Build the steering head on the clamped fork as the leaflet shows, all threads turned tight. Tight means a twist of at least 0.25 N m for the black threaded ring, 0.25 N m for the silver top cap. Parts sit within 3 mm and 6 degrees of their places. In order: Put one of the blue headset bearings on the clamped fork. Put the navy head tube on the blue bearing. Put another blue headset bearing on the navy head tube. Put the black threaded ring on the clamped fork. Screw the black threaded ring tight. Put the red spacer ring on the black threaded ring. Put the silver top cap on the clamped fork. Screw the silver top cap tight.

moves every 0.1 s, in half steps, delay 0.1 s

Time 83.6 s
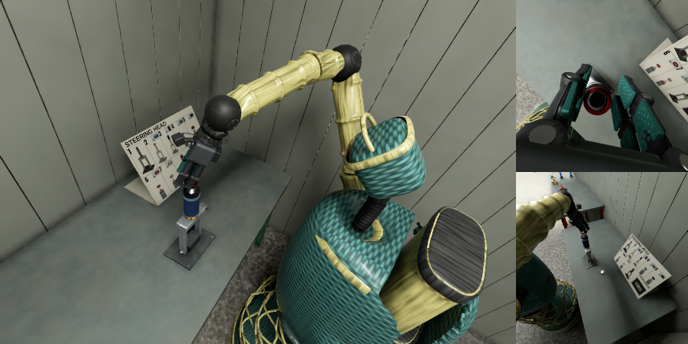C541 R472629381464593496489500599039e582555463

R501508502
R502518504
R501520502
R502518499
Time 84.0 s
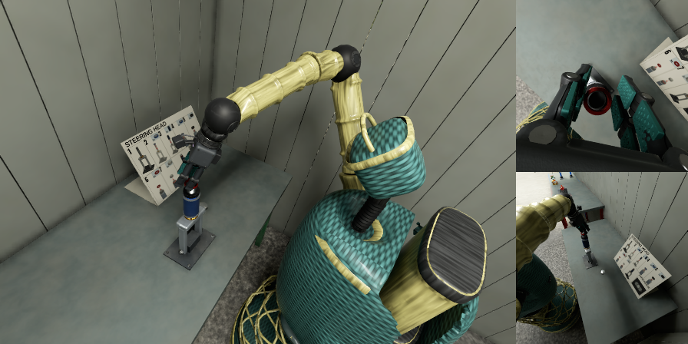C541 R472632382464593496489500599039e582555463

R502518499
R500520500
R498518501
R500516500
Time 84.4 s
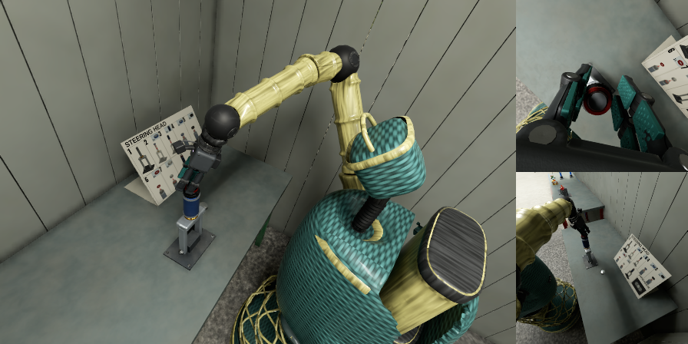C541 R472636382464593496489500599039e581556463

R500510500
hold
hold
R500502500500500500518
R500500500
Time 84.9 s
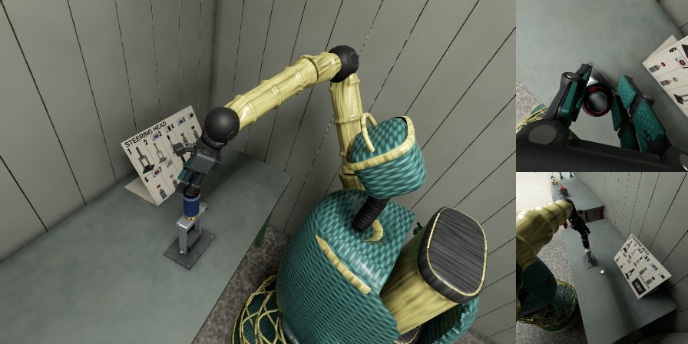C541 R472637382464593496489500599038e580556463

hold
hold
hold
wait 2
R500470500500498500500
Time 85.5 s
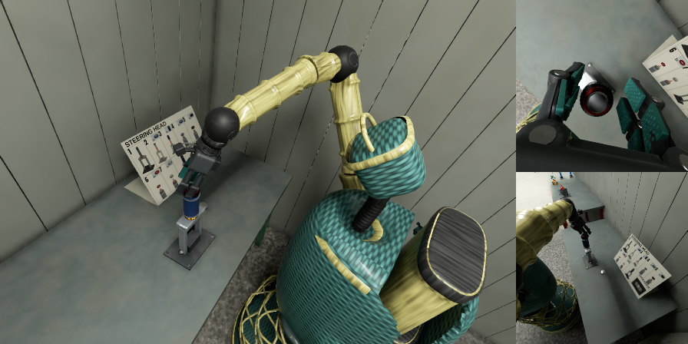C541 R472637382464593496489500599057e580556463

R501440502501494497500
R503430516503490497500
R504444535504484494500
R509478561503480492500
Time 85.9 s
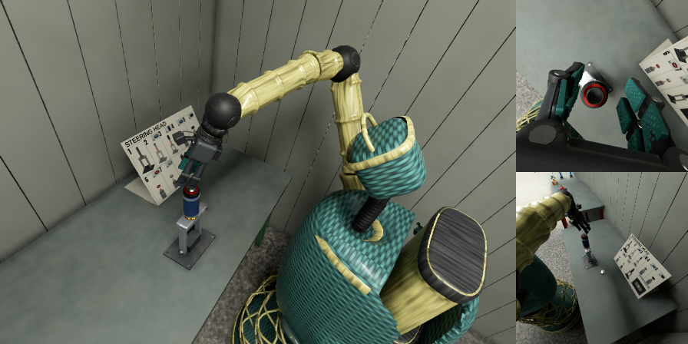C541 R473627383465594496485499599057e583556465

R513516579505478491503
R513548584507478490500
R510568578507476490500
R512580571507474490500
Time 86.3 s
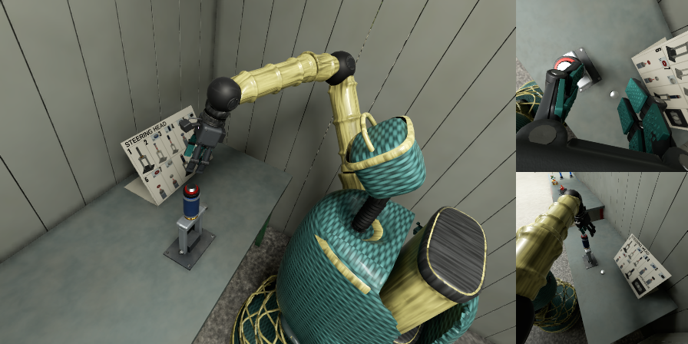C541 R475629399472596494469497595060e585564478

R510586568507476490500
R509590560507476490500
R509594551506474489500
R507596547507476490500
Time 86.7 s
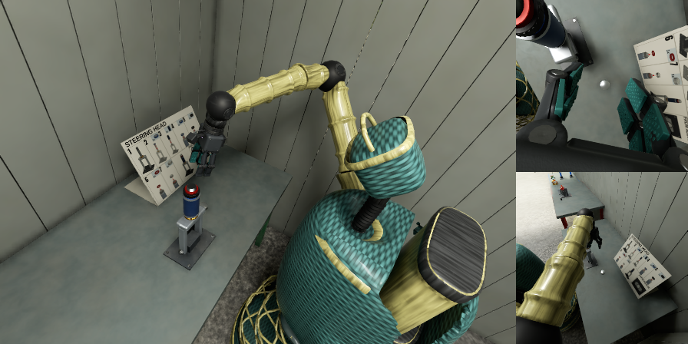C541 R477647414480598493451496587060e584577490

R508600544507476490503
R505602537507474490500
R503602531507474490500
R505602526507476490500
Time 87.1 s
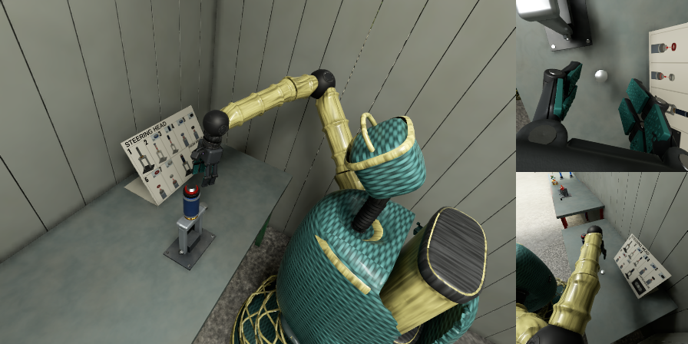C541 R479669423489599495434497575063e580588498

R505604522507476490500
R503604516507476490500
R503602512507476490500
R501586506504482494500
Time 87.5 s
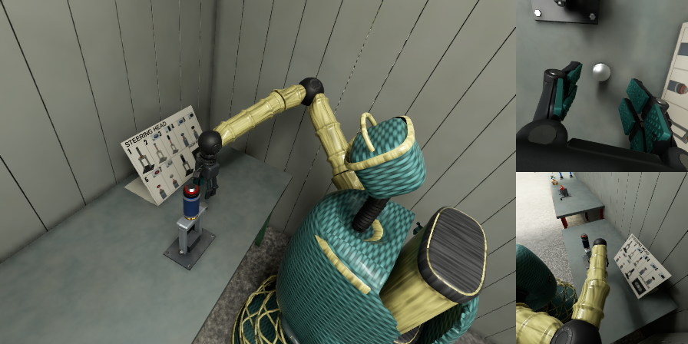C541 R480692428497600498421499561063e573599501

R501564502503490497500
R500534500
hold
R500498500
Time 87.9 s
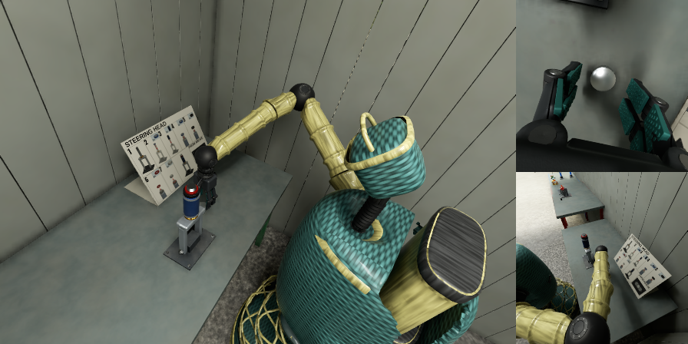C541 R480707429501600500416501554063e567606501

hold
R500502500500500500492
R500514500500502500500
R499526498
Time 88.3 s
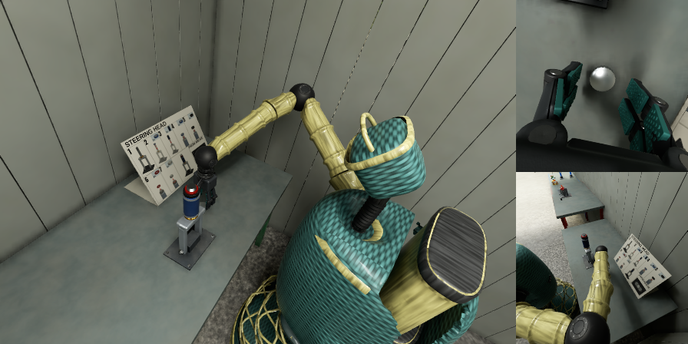C541 R480707429500600500416500554057e567606501

R499528498
R500526500
R500524500
R500522500
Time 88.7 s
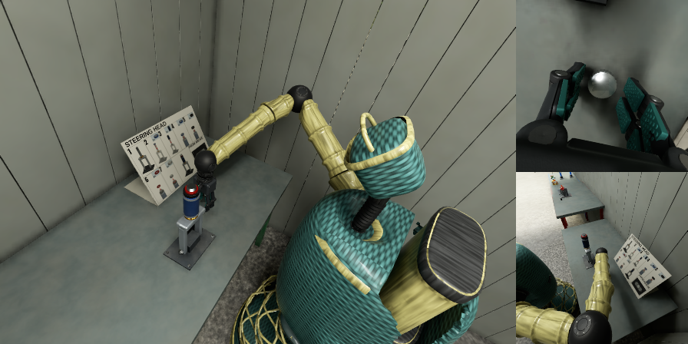C541 R480713429500600500416500555055e565608501

R499512498
hold
hold
R500500500
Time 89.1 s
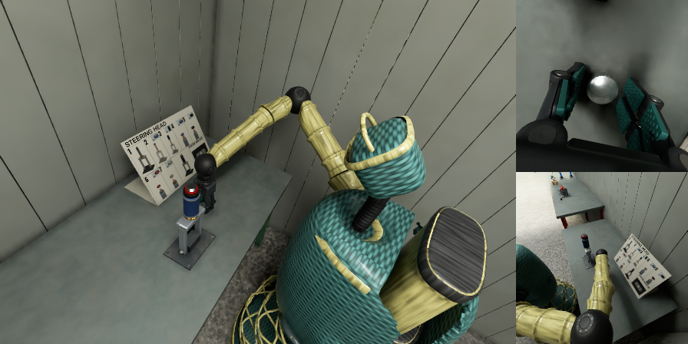C541 R480716429500600500416500554055e564610501

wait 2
R500500500501500502460
R500500500501500502460
R500498500500500500460
R500500500500500500463
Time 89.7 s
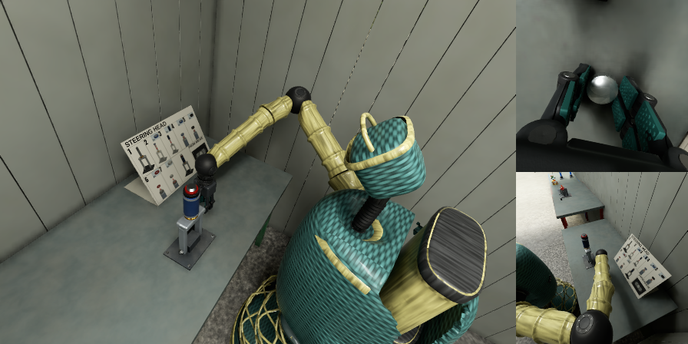C541 R480716429500600500416499554037e564609501

hold
hold
R499484498500496500500
R500458496500486500500
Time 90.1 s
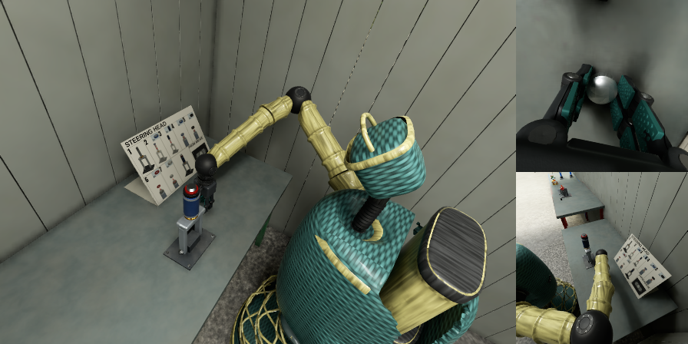C541 R480716429499600500416499554037e564609501

R500432491500476500500
R500416485500468500500
R497406479500464500500
R500404474499464498500
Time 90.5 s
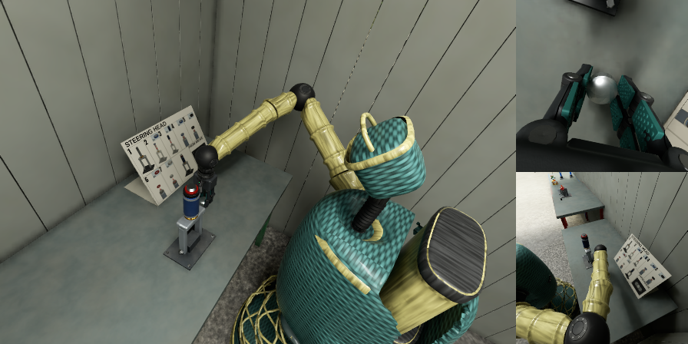C541 R480702427499600500408499540037e568604501

R500404470499464498500
R498408466502466499500
R497408464502466499500
R497408462500464500500
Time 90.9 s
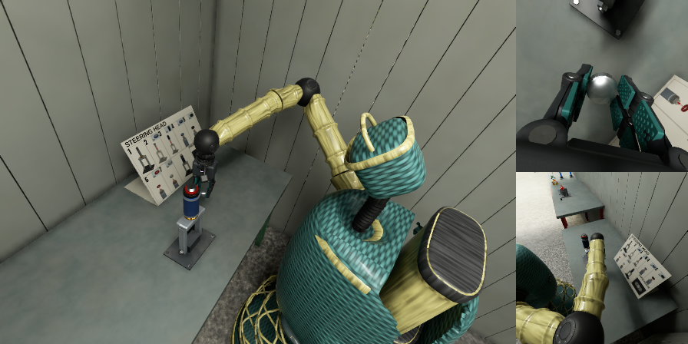C541 R480681421499600500401499513037e570597498

R497410462500464500500
R496412460500464500500
R496412456500464500500
R496414456500464500500e483482477
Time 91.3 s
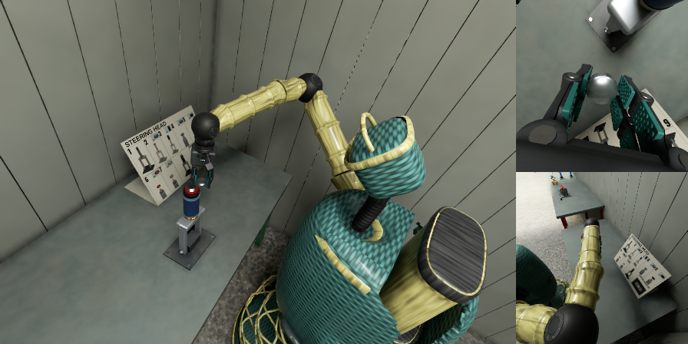C541 R479661413499600500401499485037e569591493

R497412453500464500500e480482474
R496416451500464500500
R496418447502464499500
R496420445502466499500
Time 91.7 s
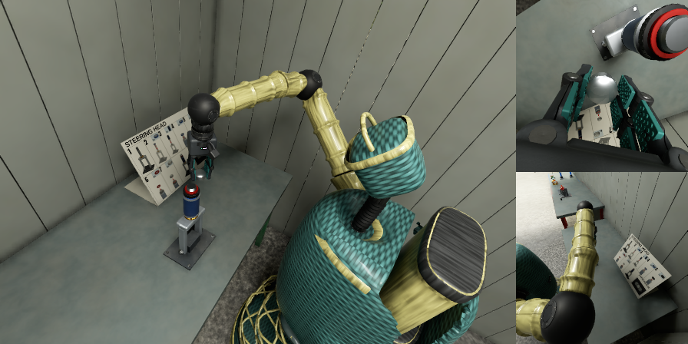C541 R478642402499600500409499458037e565586487

R494426441500466500500
R493434440500468500500
R495460443500472500500
R494494452500476500500
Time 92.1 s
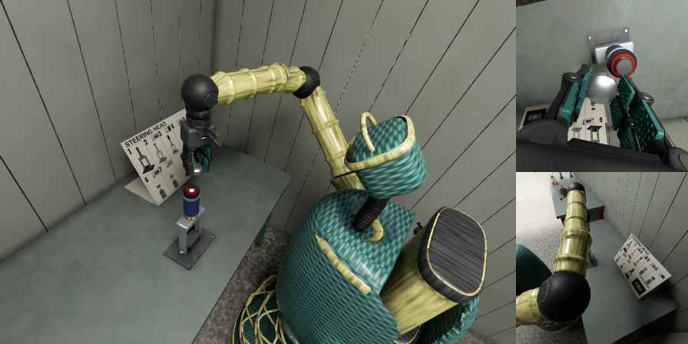C541 R477625390499600500423500436037e559581478

R495524469500482500500
R497540484500490500500
R499536494498494501500
hold
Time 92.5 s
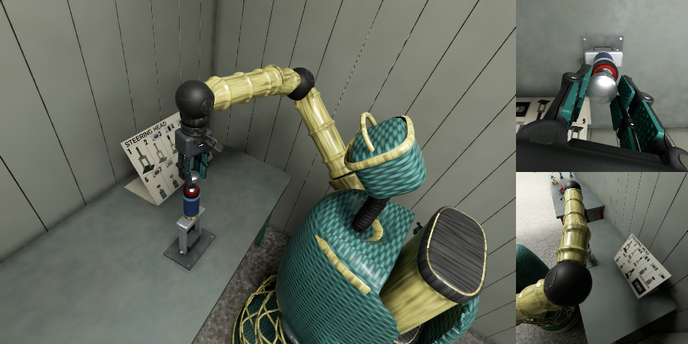C541 R476628382499600500432500426037e554583475

R500504500500500500500
hold
hold
hold
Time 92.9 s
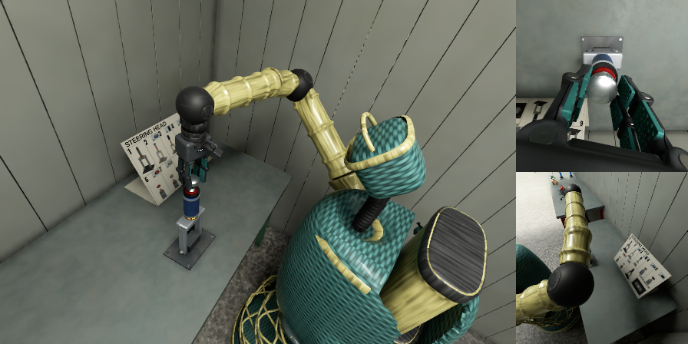C541 R476631382499600500433500425037e553584475

hold
R501500502
hold
hold
hold
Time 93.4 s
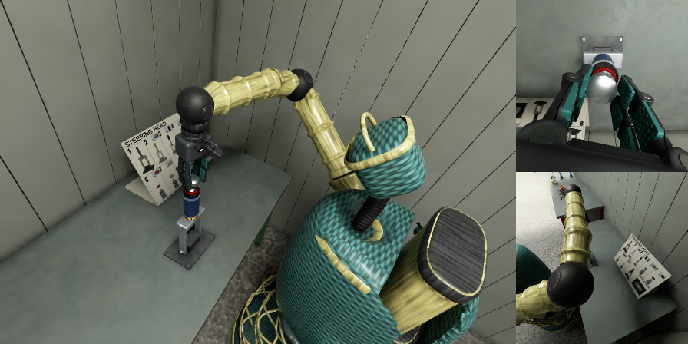C541 R476631382499600500433500425037e553584475

R497508497
R496516495
R496518495
R497518499
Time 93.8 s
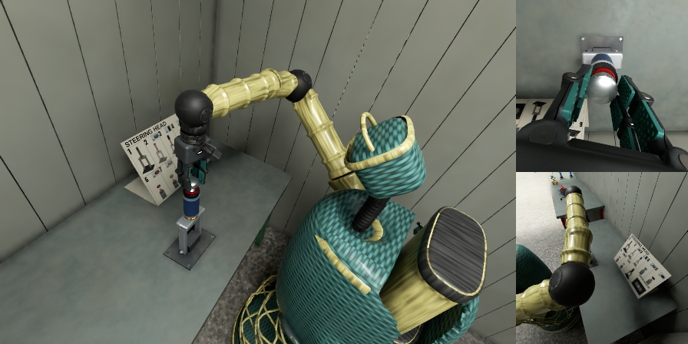C541 R476633382499600500433500425037e552585475

R500516500
R500514500
R500512500
hold
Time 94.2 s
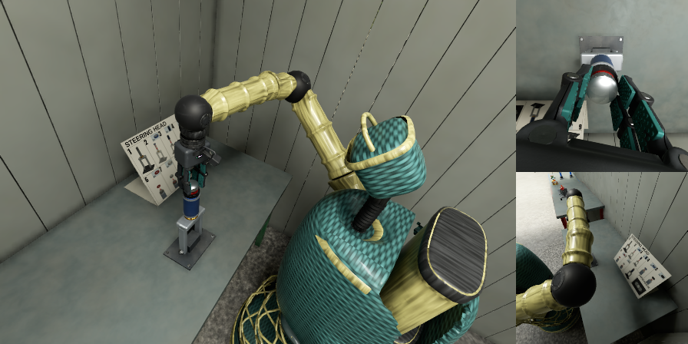C541 R476636381499600500433500425037e552586476

hold
R500500500
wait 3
R498502501500542500500
R497504499498586501500
R497504499498600501500
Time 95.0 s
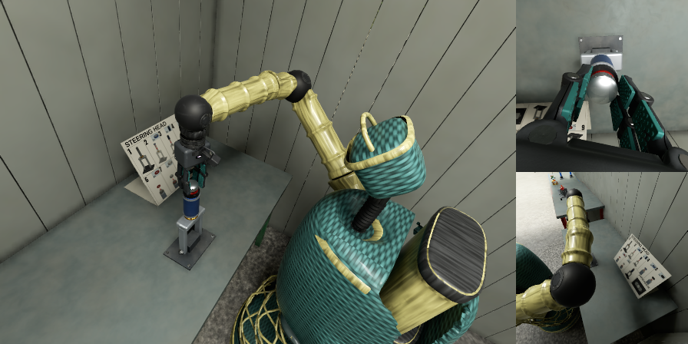C541 R476636381500600500425500434037e553584475

R497504499498600501500
R499504498500600500500
R499504498500602500500e535440461
R499502498498600501500
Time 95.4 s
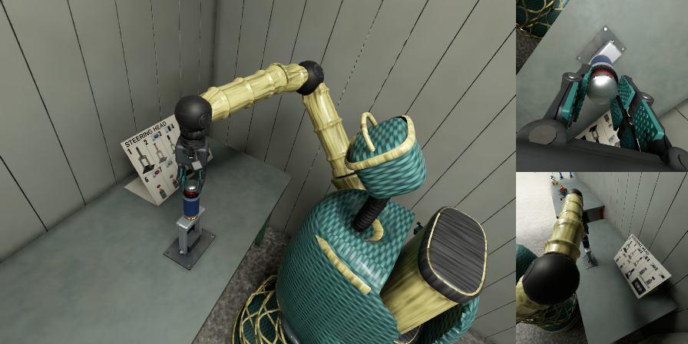C541 R476636382500600500400500505037e560573469

R499502498500602500500
R498502496500600500500e534442444
R498502496500600500500
R498502496498600501500
